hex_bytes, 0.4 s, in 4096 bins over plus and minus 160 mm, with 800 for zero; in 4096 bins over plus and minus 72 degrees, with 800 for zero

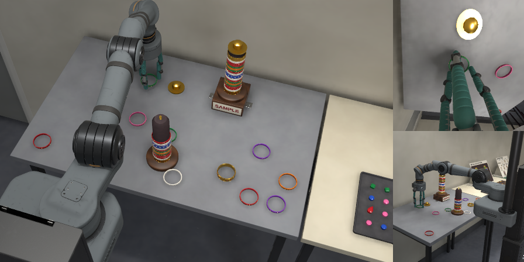R -133 1356 1216, 0 100 0, 73 0 -68, 58. Base. Camera 1388, 2 81 59, 100 -3 0

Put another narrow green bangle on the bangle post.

650A494C080080080092B800800800
